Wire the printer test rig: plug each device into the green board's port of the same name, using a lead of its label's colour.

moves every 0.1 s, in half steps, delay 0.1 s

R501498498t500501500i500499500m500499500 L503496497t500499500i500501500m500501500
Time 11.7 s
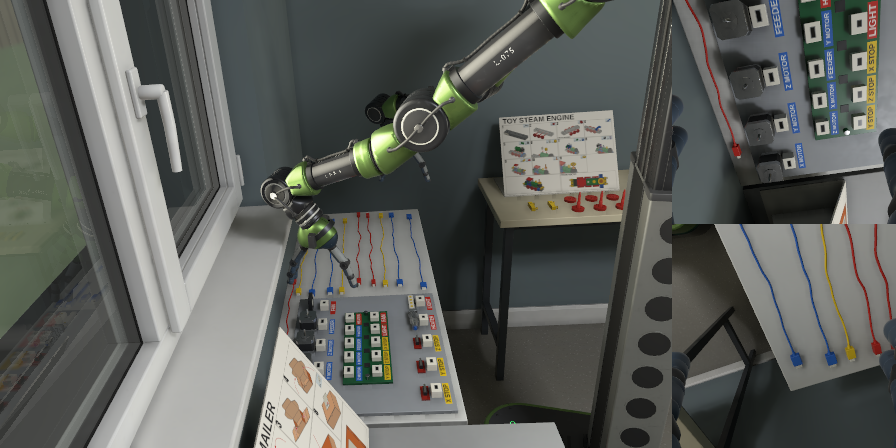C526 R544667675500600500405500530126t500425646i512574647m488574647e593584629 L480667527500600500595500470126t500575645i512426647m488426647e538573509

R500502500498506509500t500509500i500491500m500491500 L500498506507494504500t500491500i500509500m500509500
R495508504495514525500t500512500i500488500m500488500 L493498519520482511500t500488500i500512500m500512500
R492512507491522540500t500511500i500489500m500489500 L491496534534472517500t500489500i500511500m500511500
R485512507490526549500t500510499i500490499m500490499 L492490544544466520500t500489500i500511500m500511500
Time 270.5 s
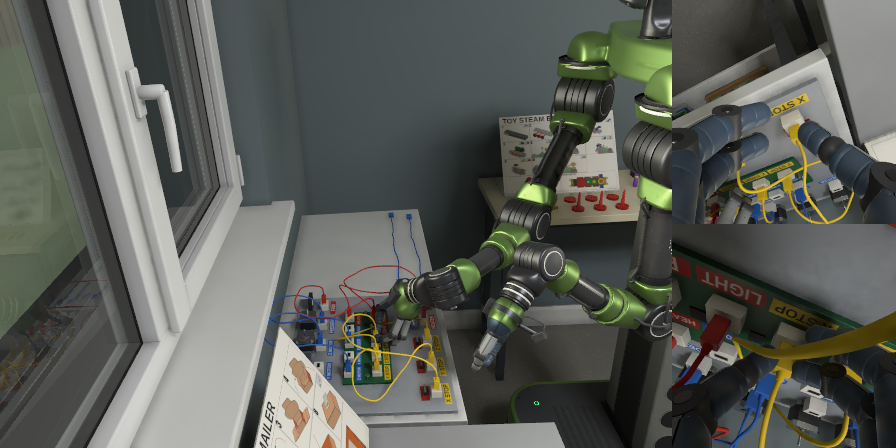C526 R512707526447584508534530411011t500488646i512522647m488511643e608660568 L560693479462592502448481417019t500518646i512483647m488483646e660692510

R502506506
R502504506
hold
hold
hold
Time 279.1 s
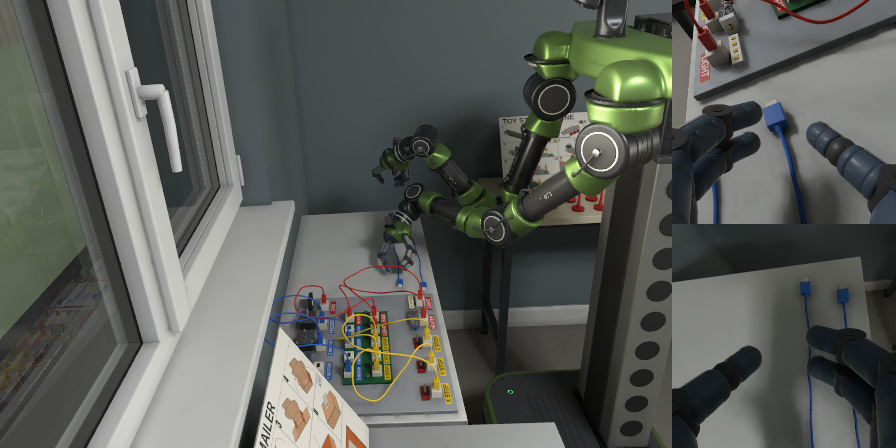C526 R532670676489580560599514501030t500476645i512523647m488523646e616689636 L530709607487550415412533533030t500524646i512477647m488477646e600666577

L507512454t500496499i500503500m500502500
L508516450t500488496i500509498m500509498
L506520458t500500501i500500501m500501501
L504522472t500505502i500497501m500498501
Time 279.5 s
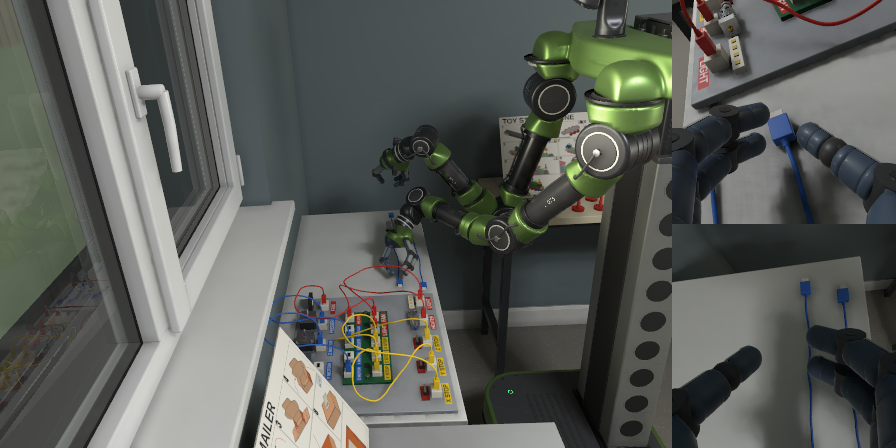C526 R532670676489580559599514501030t500476645i512523647m488523646e616689636 L531712601486550415412533534014t500515643i512484645m488483645e603672571

L502518485t500508503
L502516491
L501508496501502502500m500499500
hold
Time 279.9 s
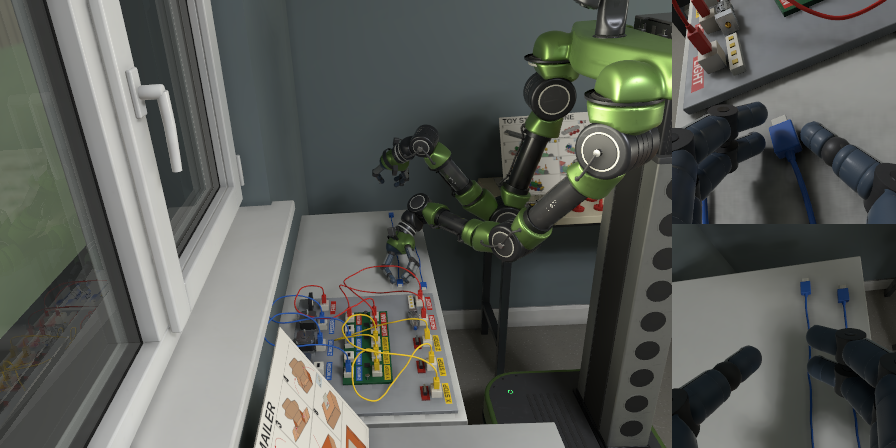C526 R532670676489580559599514501030t500476645i512523647m488523646e616689636 L531714598486550415412533534023t500520645i512480646m488480646e604673570

hold
Lt500503501
L503504497
Lt500504501
Lt500502501i500497500m500516496
Lt500496501m500520492
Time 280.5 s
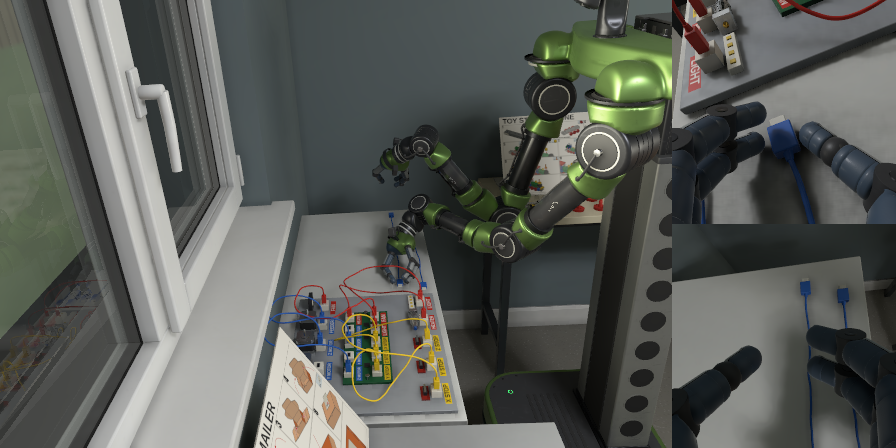C526 R532670676489580559599514501030t500476645i512523647m488523646e616689636 L531715598485550415412532535023t500519645i512480646m488480646e604674569

Lt500481496i500498500m500520491
Lt500481496m500519490
Lm500519489
Lt500486496m500521489
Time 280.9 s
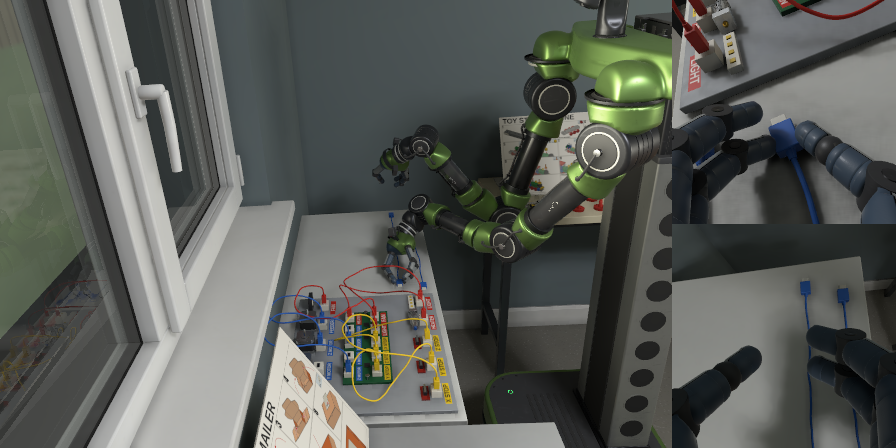C526 R532670676489580559599514501030t500476645i512523647m488523646e616689636 L531715599485550415412532535015t500515646i512477647m488487644e604674569

hold
hold
hold
hold
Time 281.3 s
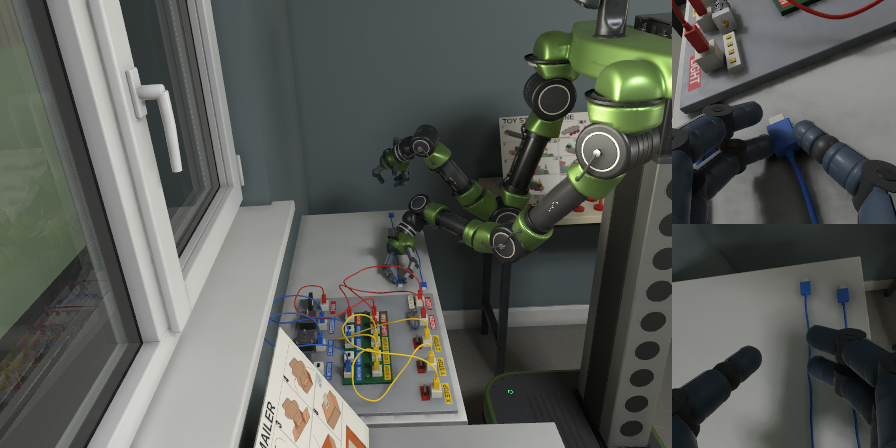C526 R532670676489580559599514501030t500476645i512523647m488523646e616689636 L531715599485550415412532535015t500515646i512477647m488487644e604674569

Lt500480491m500520489
Lt500479490
hold
Lt500481492m500523489
Lt500483492m500524488
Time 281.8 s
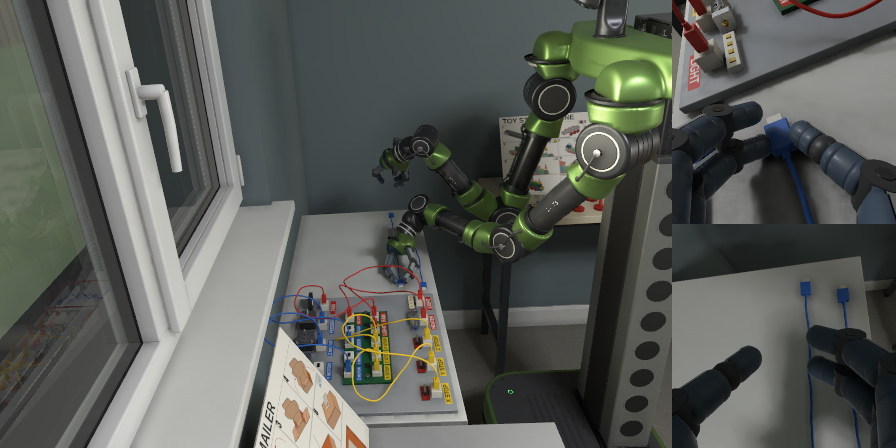C526 R532670676489580559599514501030t500476645i512523647m488523646e616689636 L531715598485550415412533535014t500512645i512477647m488485644e604674569

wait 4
L500484494505494503500
L501468489513488509500
L498458480526478517500
R503500497502498499500 L500460473537470525500
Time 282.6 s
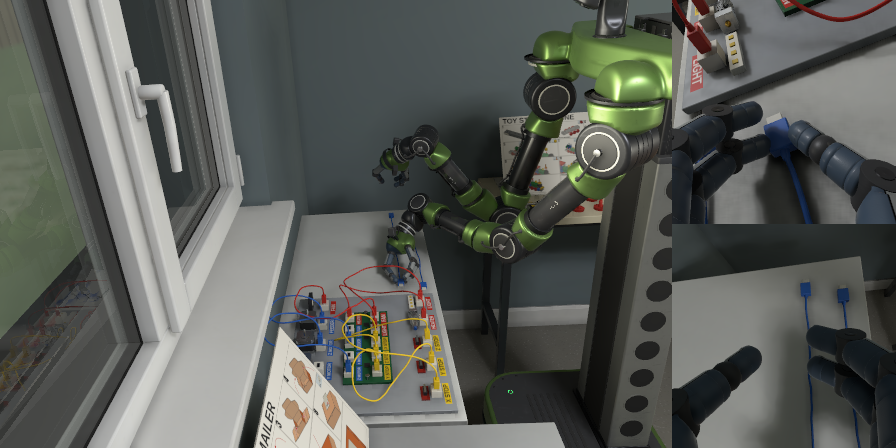C526 R532670676489580559599514501030t500476645i512523647m488523646e616689636 L531712598487553416410529533014t500512645i512477647m488485644e604675568

R504506499505496496500 L501468468545464530500
R505516503510492491500 L501474468550460533500
R507530510515488487500 L501478468550458535500
R507542517518484484500 L500480471551458537500
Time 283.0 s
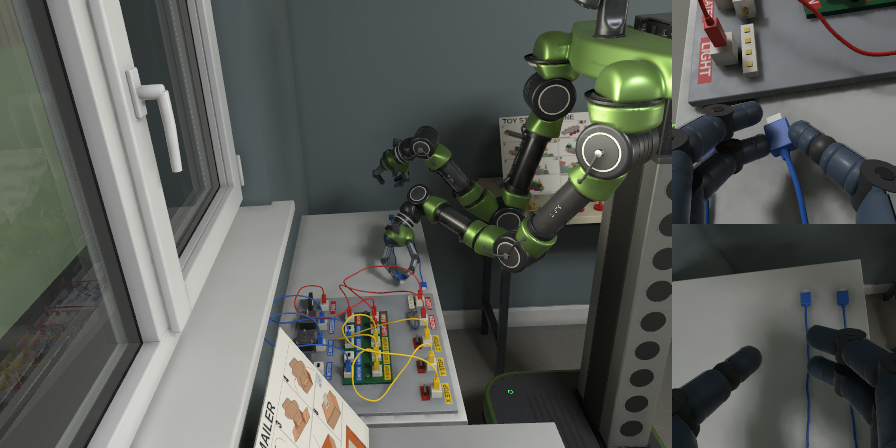C526 R533671676489578562599511504030t500476645i512523647m488523646e618690636 L531708593492571430402507518014t500512645i512477647m488485644e606679561

R506554521521482481500 L500478473551458537500
R506562521523478479500 L501476475551458537500
R505564515527478477500 L502474479550456535500
R502564508528478475500 L502470480548456536500
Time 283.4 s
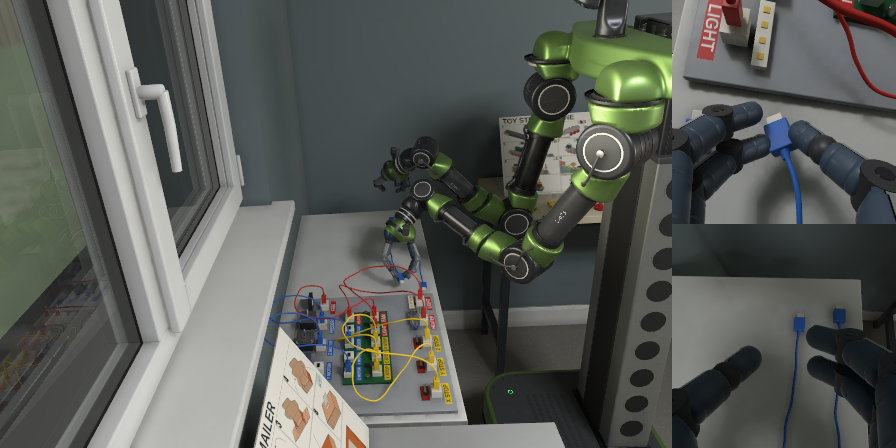C526 R533681680491570571599497516030t500476645i512523647m488523646e626692635 L530704589489588455402482489013t500512645i512477647m488485644e609683554

R499560498528480475500 L504468486548454536500
R497558490528482475500 L508466491547454538500
R495558485528482475500 L510466499544452537500
R494562481529484477500 L512468507543450537500
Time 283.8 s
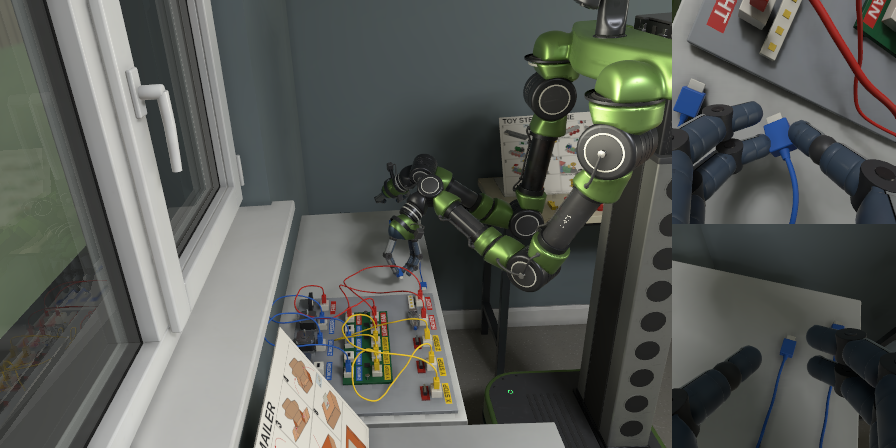C526 R533690680492561579595481524030t500476645i512523647m488523646e632692634 L531700588480594474412471462013t500512645i512477647m488485644e612685550

R495566483523488480500 L511472516540448536500
R498568486517492487500 L511474522538446537500
R500562492510494493500 L509478524534448538500
R503554495 L509480524532448538500
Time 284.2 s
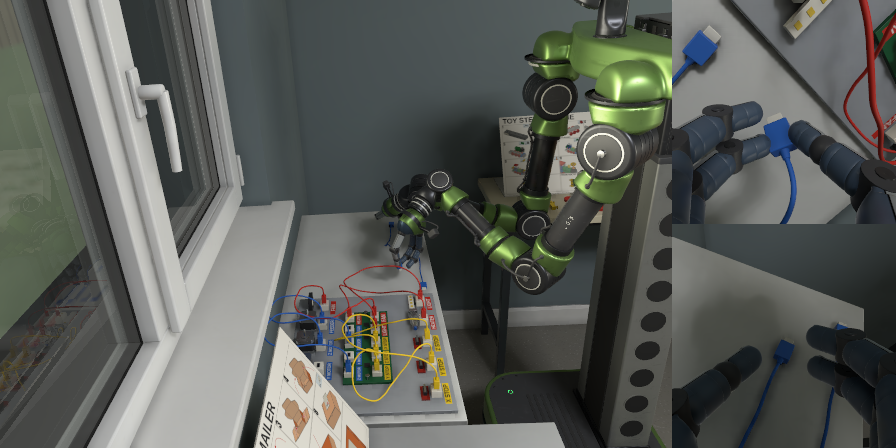C526 R532701678492551586591468527030t500476645i512523647m488523646e635692633 L532695591466593487434467432013t500512645i512477647m488485644e613685551

R501544498 L509482522527456534500
R501536498 L508486519521462527500
R501524498 L503490511513476517500
hold
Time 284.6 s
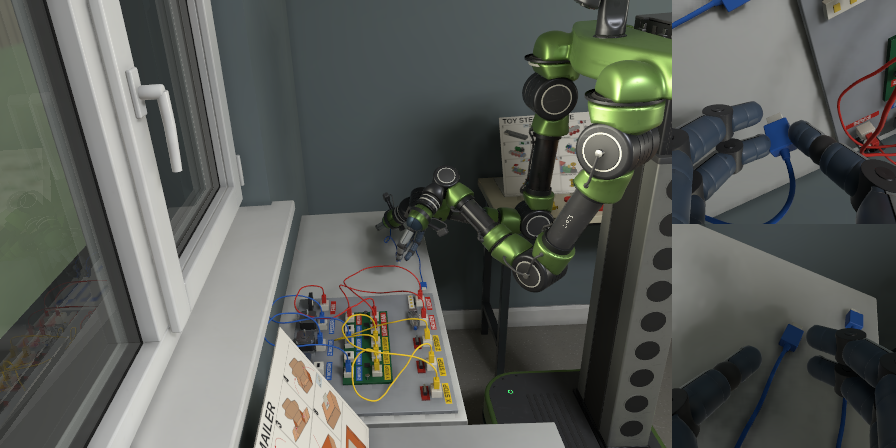C526 R532708678492550586590467528030t500476645i512523647m488523646e637693633 L533693595452587491460469414013t500512645i512477647m488485644e614685553

hold
hold
hold
R504500513500504500500t500503499i500497499m500498499
R505504530500508500500t500511496i500491497m500492497
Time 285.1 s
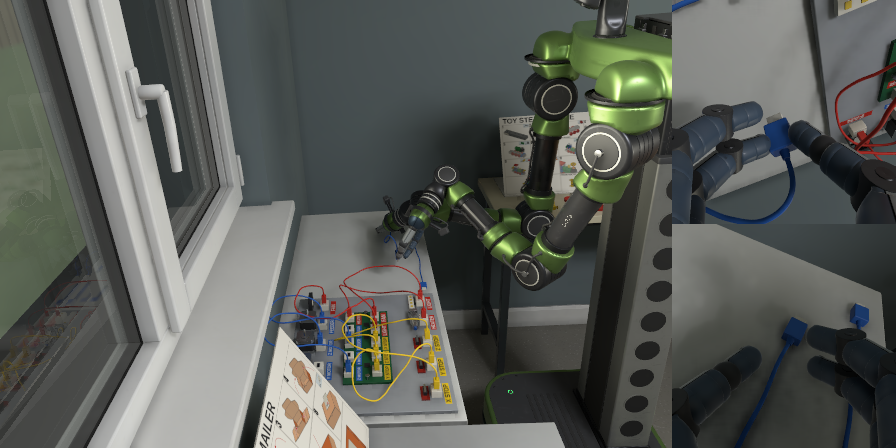C526 R532709678492550586590467528030t500476645i512523647m488523646e637693633 L533692595450586491463470412013t500512645i512477647m488485644e614685553

R506510548500514500500t500505499i500496499m500497499
R506514557499516498500t500512496i500490497m500490498 L502500499501500502500
R506518548500514500500t500499501i500500501m500501501
R505520536500510500500t500495503i500503502m500503502
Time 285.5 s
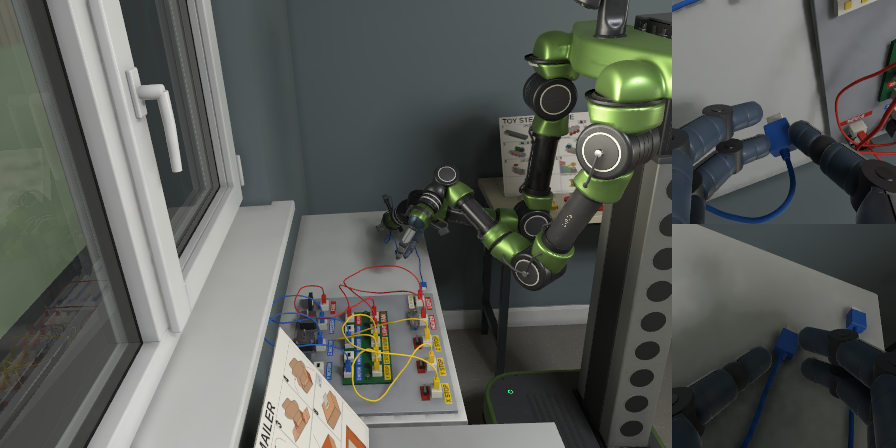C526 R533711685498550587592466521013t500486642i512515645m488516645e634692634 L533692596450586491463470412013t500512645i512477647m488485644e614685553

R504520520t500492503i500506502
R503516510
hold
hold
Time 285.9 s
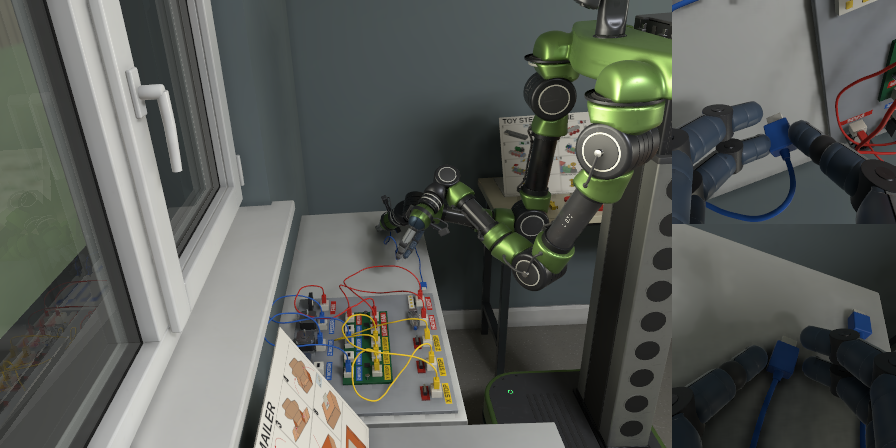C526 R533714689501550587593467518023t500480645i512520646m488520647e634692634 L533692596450586491463469412013t500512645i512477647m488485644e614685553

Rt500497501
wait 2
Rt500499501i500502500m500483496
Rt500504501m500480492
Rt500519496i500502500m500480491
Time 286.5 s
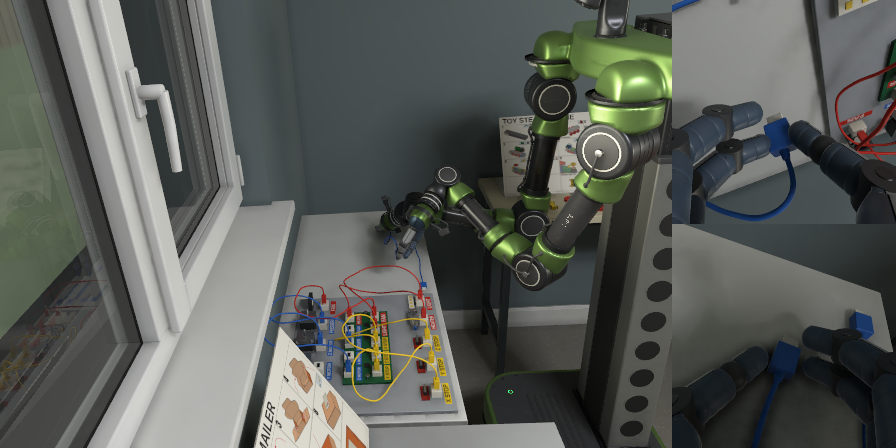C526 R533714689501550587593467518018t500481645i512522646m488511645e634692634 L533692595450586491463469412013t500512645i512477647m488485644e614685553

Rm500481490
Rm500481490
R504502499t500514496
hold
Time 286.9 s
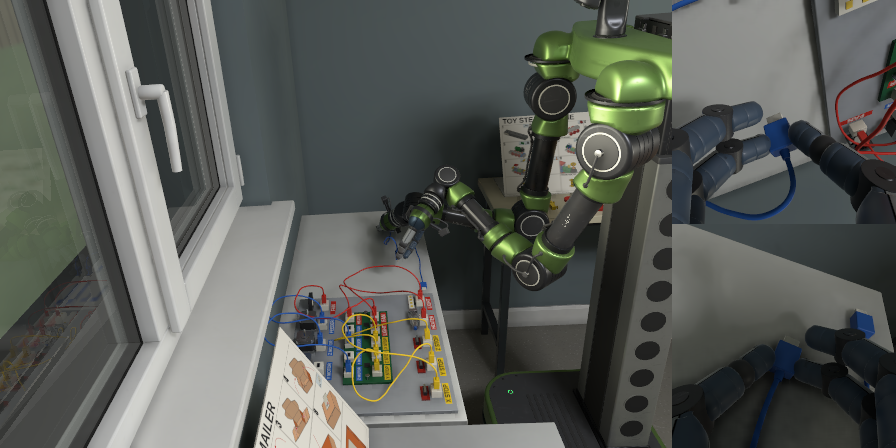C526 R533715689501550587593467518015t500485646i512523647m488513644e634692634 L533693596450586491463469412013t500512645i512477647m488485644e614685553

hold
hold
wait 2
Rt500520491
Rt500521490
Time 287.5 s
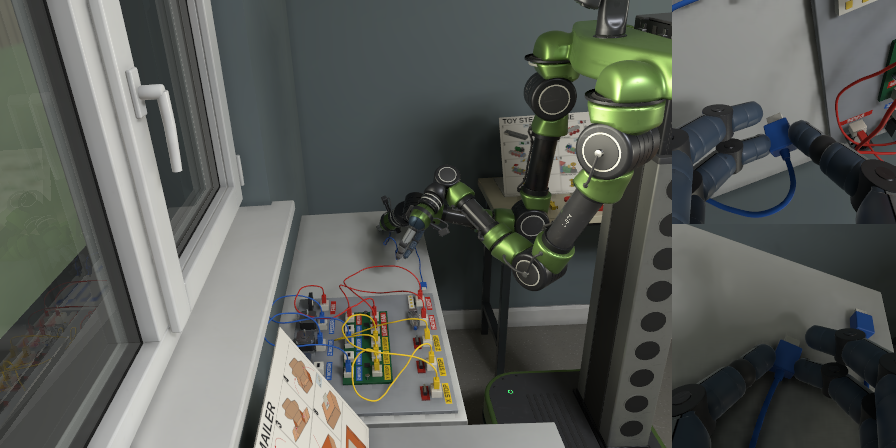C526 R533715689501550587593467518015t500486646i512523647m488513645e634692634 L533692596450586491463469412013t500512645i512477647m488485644e614685553

hold
Rt500519491
Rt500518492m500476488
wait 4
R497482489497504503500 L490486488502502499500
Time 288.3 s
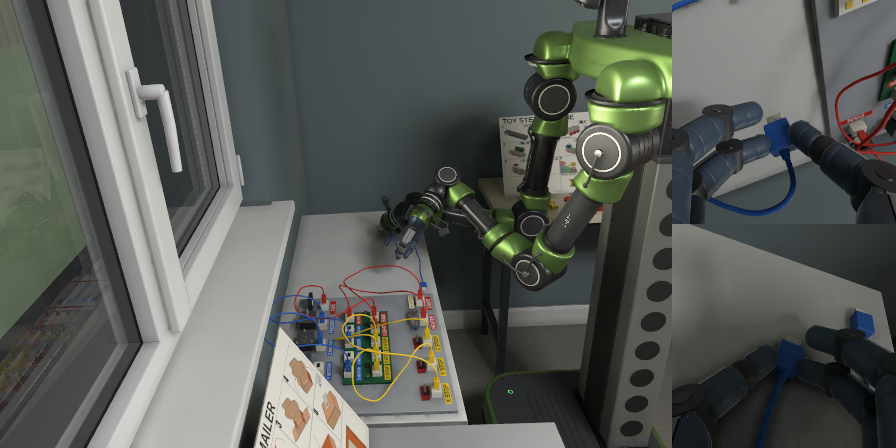C526 R533715689501550587593467518014t500488645i512523647m488514645e634692634 L533692596450586491463469412013t500512645i512477647m488485644e614685553

R490466474492508509500 L476472476502504499500
R476452447482514518500 L454454451504508499500
R463450419475520526500 L437444429504508499500
R454456395468526533500 L428444405504510499500
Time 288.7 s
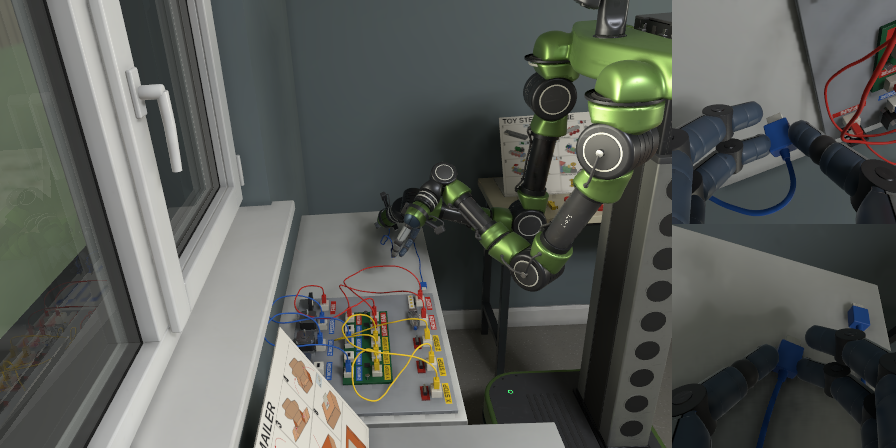C526 R529708680502559581597478513014t500488645i512523647m488514645e630692634 L525686588451587495460472413013t500512645i512477647m488485644e611685551

R451462379463530536500 L422452388502508499500
R451468371461532537500 L423468377502506501500
R452470368461534539500 L426480370502504501500
R452472366461534539500 L425492368
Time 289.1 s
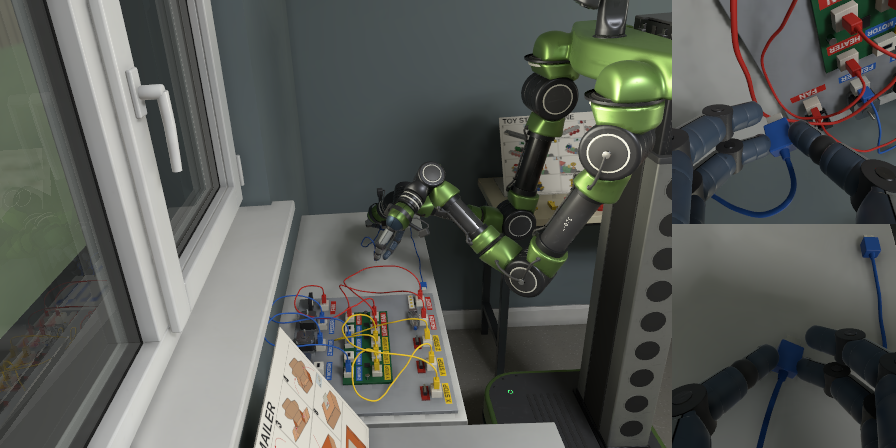C526 R521704659502575566600500498013t500488645i512523647m488514645e620690631 L512681568451587498456473414013t500512645i512477647m488485644e606685545

R451470364461534539500 L422496367
R451468364461534539500 L419500370
R451466364463534538500 L417500370499498502500
R452464368463536538500 L420502372499498504500
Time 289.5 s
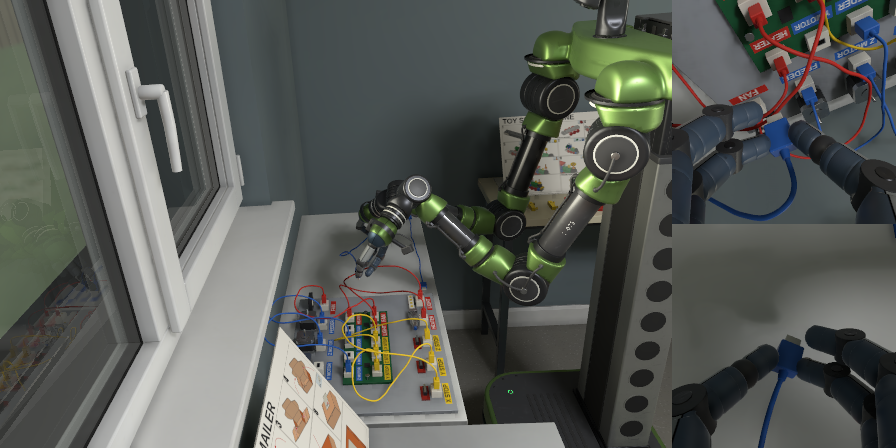C526 R513700640496586551596517479013t500488645i512523647m488514645e611687626 L500681550451587498456473414013t500512645i512477647m488485644e601685538

R453462370465536538500 L421504369497496505500
R454458374465538538500 L425508368497496505500
R455458378466540539500 L429510367497496505500
R457458384464540540500 L435522367497496505500
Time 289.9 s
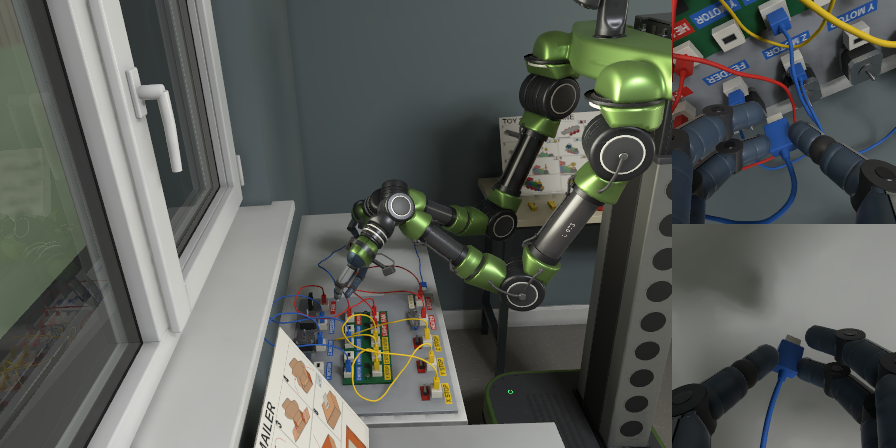C526 R505694618486592536584530455013t500488645i512523647m488514645e602683618 L487682528449586496458472414013t500512645i512477647m488485644e596683531

R461460391465542542500 L441536372498494507500
R465460398465542542500 L453558387
R468462407465542542500 L467578410499496504500
R471464417466542539500 L482586441
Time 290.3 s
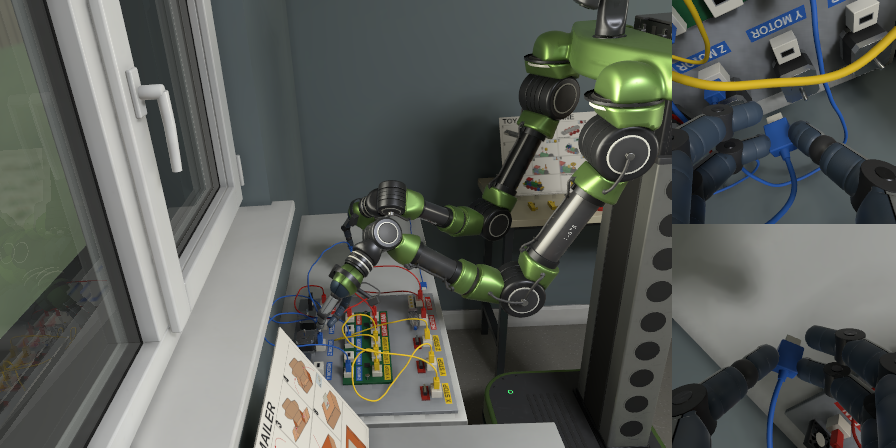C526 R499688601471593522563536431013t500488645i512523647m488514645e596678611 L478690509447585495461470413013t500512645i512477647m488485644e594682524

R474470426467540537500 L493582469499498502500
R480474441472536533500 L499566490
R486478454477528528500 L502552499
R492486473485518519500 L502532501
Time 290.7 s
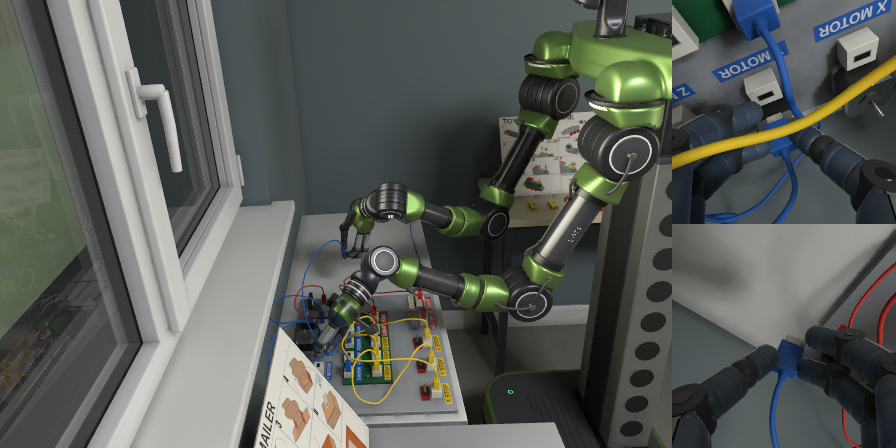C526 R494683589457589515539533414013t500488645i512523647m488514645e593675606 L477702504447584494462470413013t500512645i512477647m488485644e597684523

hold
hold
hold
R502498501
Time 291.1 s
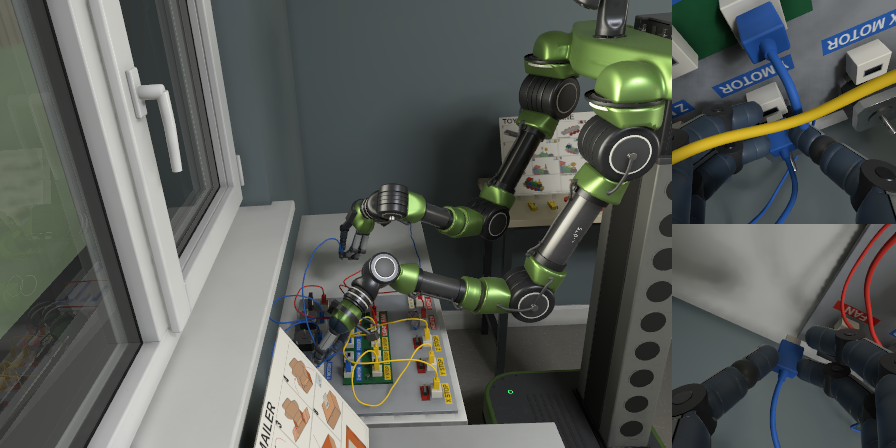C526 R493682588453587513534532412013t500488645i512523647m488514645e593675605 L477704504447584494462469413013t500512645i512477647m488485644e597684523

L502498501
hold
hold
R503498503 L504496505
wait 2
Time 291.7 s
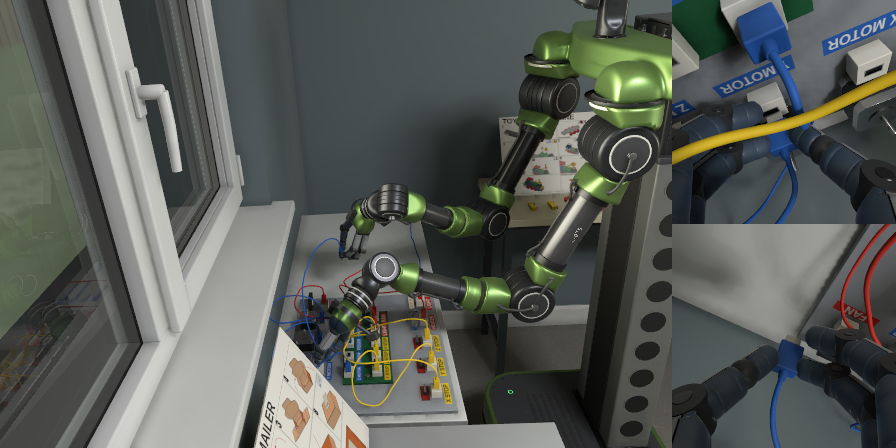C526 R494682588454588513535532412013t500488645i512523647m488514645e593675605 L477704505447584494462469413013t500512645i512477647m488485644e598684523

hold
hold
L501500502
L501504502499498498500
L501504502
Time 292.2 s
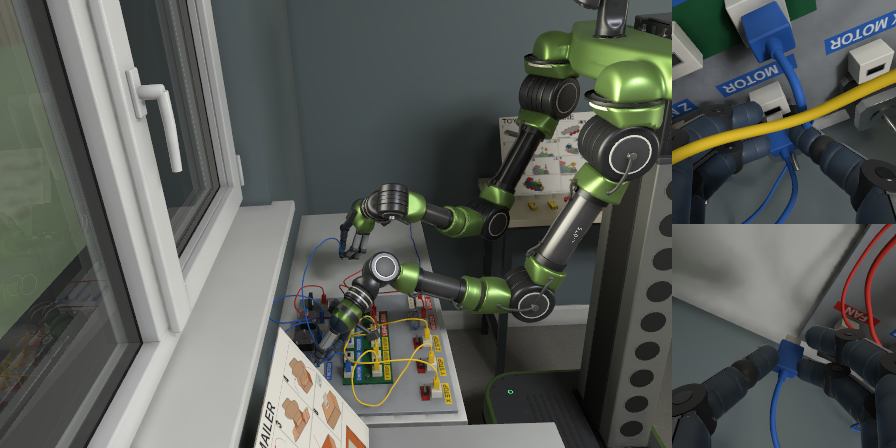C526 R494682588454588513535532412013t500488645i512523647m488514645e593675605 L477704505447584494462469413013t500512645i512477647m488485644e597684523

L501506502
L502506501
L502510501
L502512501
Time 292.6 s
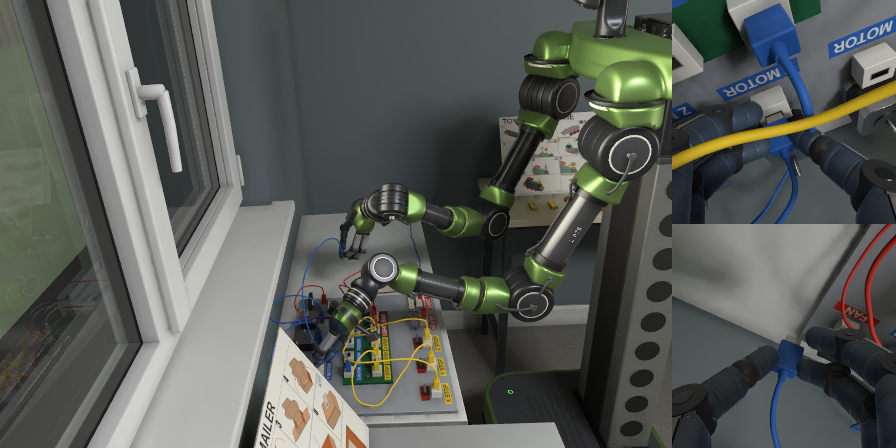C526 R494682588454588513535532412013t500488645i512523647m488514645e593675605 L477706505447585493463470412013t500512645i512477647m488485644e597684523

L502516501
L502520501
R501500502 L502524499
L502528499
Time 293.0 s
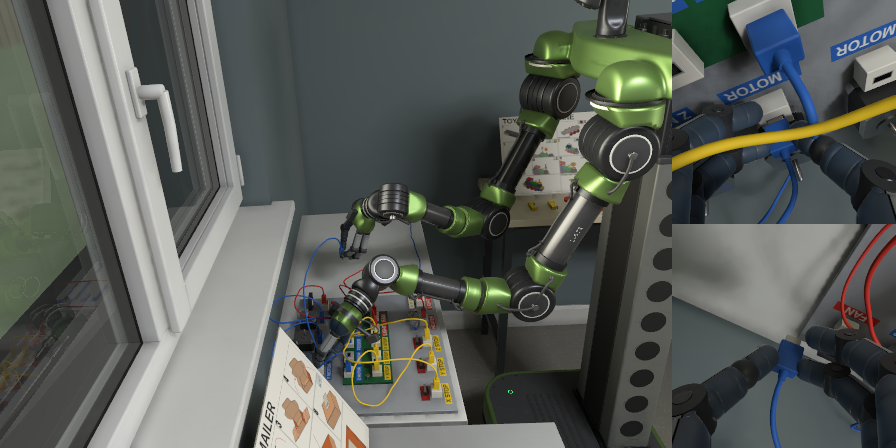C526 R494682588453587513535532412013t500488645i512523647m488514645e593675605 L477707505446584493463469413013t500512645i512477647m488485644e598684523

L502530499
L502530499
L502520499
L504512499
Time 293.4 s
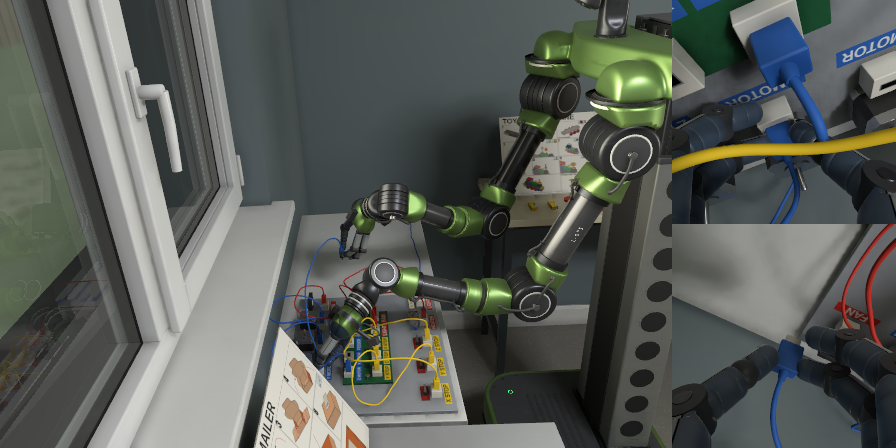C526 R494682588453587513535532412013t500488645i512523647m488514645e593675605 L477708505446584493463469412014t500513645i512477647m488486643e598684523

L502504499
hold
L502504499
hold
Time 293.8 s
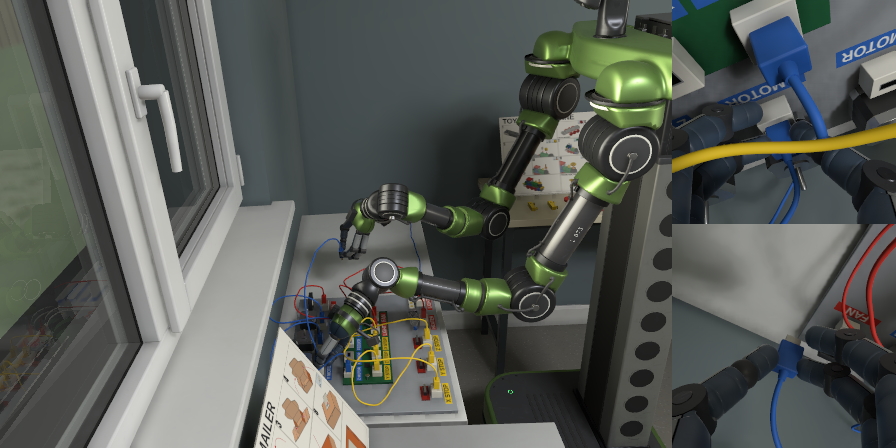C526 R494682588453588513535532412013t500488645i512523647m488514645e593675605 L477708505447585493463470412014t500512645i512477647m488486643e598684523

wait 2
L502502501t500509500i500504500m500494504
L502498501t500511500m500493504
L509486502t500511500m500492504
L515466500t500506500
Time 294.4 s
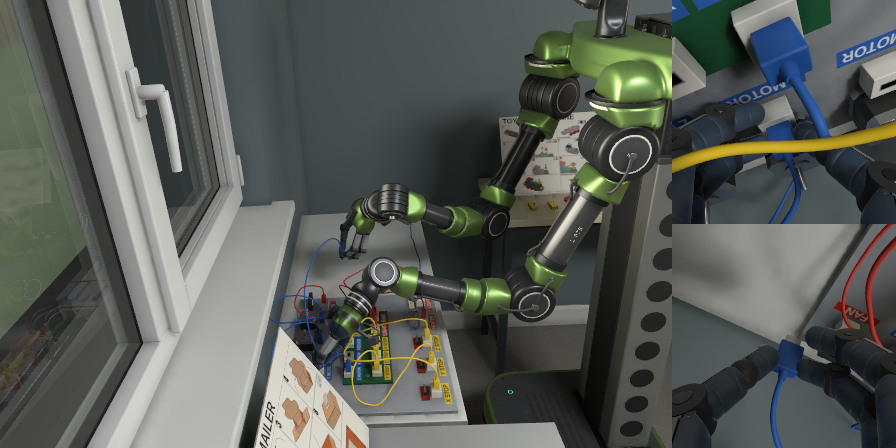C526 R494682588454588513535532412013t500488645i512523647m488514645e593675605 L477708505447585493462470412021t500520645i512480647m488483646e598684523

R501496496498500501500 L527442500t500499500m500497501
R502494485496500499500 L539418499m500501499
R496492451487500498500 L555390496m500502499
R489490416482502495500 L569372488504498501500m500502499
